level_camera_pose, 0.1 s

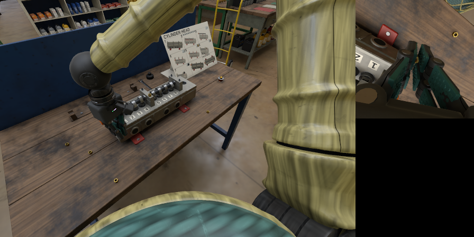R -208 415 329, -1 100 0, -51 0 -86, 6. Base. Camera 571, 0 73 68, 100 0 0
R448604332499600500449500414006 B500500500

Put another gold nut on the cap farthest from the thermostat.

R442594342499600500438500422000
